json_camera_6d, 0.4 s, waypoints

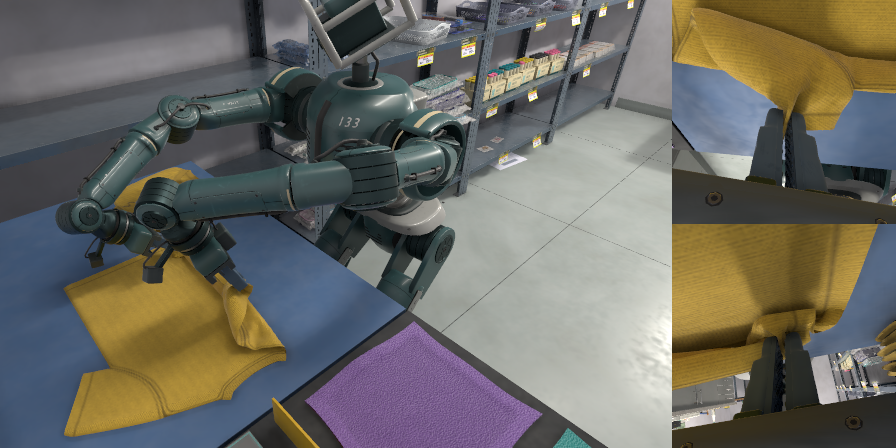R -352 44 983, 55 27 79, -68 -41 61, 5. L -173 101 797, 39 63 67, -49 -48 73, 5. Base. Camera 1416, 0 -83 -56
{"right": {"position": [-0.352, 0.044, 0.983], "rotation": [-0.492, 0.870, 0.040, -0.677, -0.411, 0.610], "gripper": 0.005}, "left": {"position": [-0.173, 0.101, 0.797], "rotation": [-0.779, 0.616, -0.118, -0.488, -0.478, 0.730], "gripper": 0.005}, "base": [0.000, 0.000, 0.000]}

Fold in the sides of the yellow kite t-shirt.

{"right": {"position": [-0.352, 0.044, 0.983], "rotation": [-0.492, 0.870, 0.040, -0.677, -0.411, 0.610], "gripper": 0.006}, "left": {"position": [-0.161, 0.093, 0.803], "rotation": [-0.749, 0.638, -0.176, -0.556, -0.462, 0.691], "gripper": 0.006}, "base": [0.000, 0.000, 0.000]}
